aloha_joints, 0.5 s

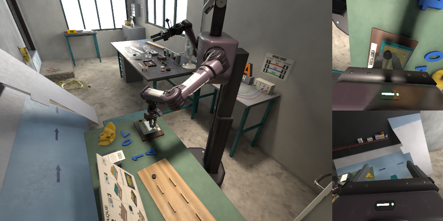R joints -12 59 61 144 -73 -9 -73, 452 -314 587, 93 23 -29, 23 -97 -2, 110. L joints 58 33 -87 87 -72 -26 87, 431 131 84, -1 0 -100, 79 61 0, 24. Torso joints 888. Base. Camera 334 1091 878, 0 -82 -57, -100 -2 2
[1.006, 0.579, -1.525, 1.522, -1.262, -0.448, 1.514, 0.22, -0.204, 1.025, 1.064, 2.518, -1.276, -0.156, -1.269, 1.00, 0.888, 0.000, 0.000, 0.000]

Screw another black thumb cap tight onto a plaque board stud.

[1.000, 0.581, -1.528, 1.522, -1.246, -0.455, 1.507, 0.13, -0.205, 1.023, 1.063, 2.518, -1.274, -0.157, -1.271, 1.00, 0.888, 0.000, 0.000, 0.000]
